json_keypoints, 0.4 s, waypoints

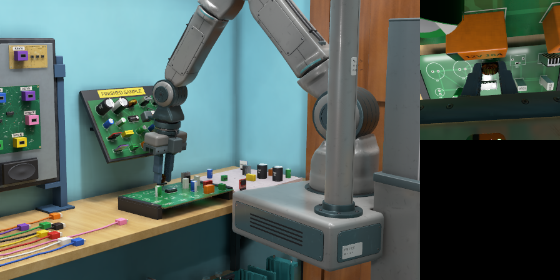R 525 183 49, 13 3 -99, 25 -97 0, 24. Base. Camera -937 1014 407, 82 -55 -15, -56 -83 0
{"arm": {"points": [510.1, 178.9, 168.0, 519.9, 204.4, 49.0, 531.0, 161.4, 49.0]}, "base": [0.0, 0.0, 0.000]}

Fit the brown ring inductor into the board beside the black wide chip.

{"arm": {"points": [509.6, 177.8, 159.6, 522.3, 192.2, 40.8, 527.3, 172.8, 40.7]}, "base": [0.2, 0.0, 0.000]}
